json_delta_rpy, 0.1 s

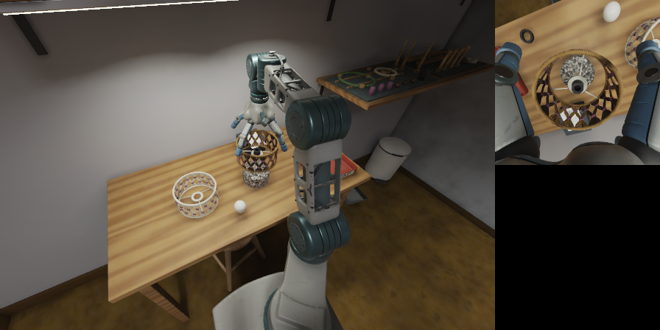R 590 -88 227, 0 0 -100, 81 58 0, 160, tips 0 -114 144, 117 0 142, 0 117 143, -117 0 143. Base. Head -18 45. Camera 18 138 699, 67 -22 -71, -31 -95 0

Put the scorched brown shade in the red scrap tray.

{"arm": {"position": {"x": 0.0, "y": 0.0, "z": -4.1}, "thumb": {"thumb_x": 0.0, "thumb_y": 2.2, "thumb_z": 1.6}, "index": {"index_x": 1.7, "index_y": 0.0, "index_z": -0.2}, "middle": {"middle_x": 0.0, "middle_y": 2.6, "middle_z": -0.2}, "ring": {"ring_x": -2.6, "ring_y": 0.0, "ring_z": -0.2}}}
